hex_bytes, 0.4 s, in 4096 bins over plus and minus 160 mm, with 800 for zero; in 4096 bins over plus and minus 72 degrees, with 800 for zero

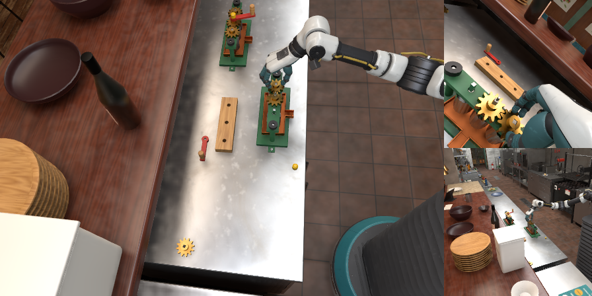R 84 944 708, -4 100 -5, -100 -4 -6, 32, tips 15 23 124, 24 70 125, 6 70 125, -10 40 63, -22 39 57. Base. Camera 1078, -10 89 44, 99 11 0

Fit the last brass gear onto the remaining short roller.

80E80B78B800800800AA98008008008008008008008008008017FF8218097FF814800800800
